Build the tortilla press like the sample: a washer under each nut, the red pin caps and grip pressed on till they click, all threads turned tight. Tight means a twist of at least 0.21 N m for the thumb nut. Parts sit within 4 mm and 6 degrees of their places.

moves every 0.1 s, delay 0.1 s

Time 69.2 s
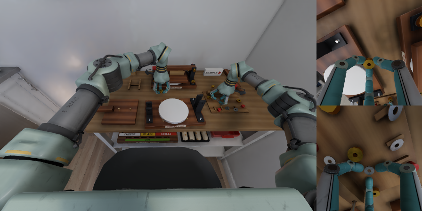C551 R600635375500600500415500448031t500477632i520512633m479512632e608567304 L501614378500600500484500599021t500519646i517491645m484491646e453550325

Rt500504500i496498500m504498500 Lt501489495i484508492m514507493
R499498499t500503500i496497500m504498500
Rt500503500i496497500m504498500
Rt500503500i496497500m504497500
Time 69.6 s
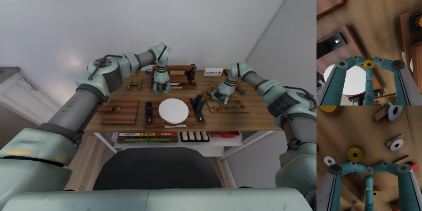C551 R601635375500600500415500448020t500482632i516509633m484510632e608567304 L501614378500600500484500599021t500518646i517491646m484491646e453550325

Rt500504500i496498500m504497500
R499500498t500501499i497499498m502498498
R499500498t500503497i495498496m505497496
hold
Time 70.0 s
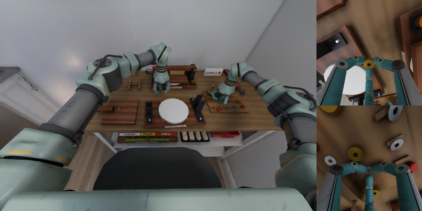C551 R601634375500600500415500448017t500484634i514508634m485509634e608567305 L501614378500600500484500599021t500518646i517491646m484491646e453550325

hold
Rt500503498
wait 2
R499495498 L486491487500498500500
R499491498 L472484476500496500500
R499486499t500502498m504498497 L455475464500494500500
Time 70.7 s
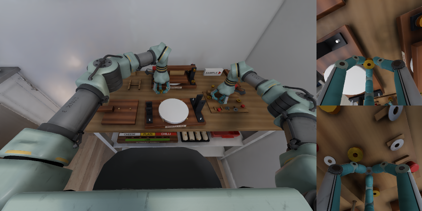C551 R600634375500600500415500448017t500483633i514508633m485509633e608567304 L501614377500600500484500599021t500518646i517491646m484491646e452549325

R497479499t500502499i496499498m503498498 L446471456500493500500
R495463498500498500500 L441470452500492500500
R492449496500493500500 L441473450499492500500
R481443492500482500500 L442479451499492500500
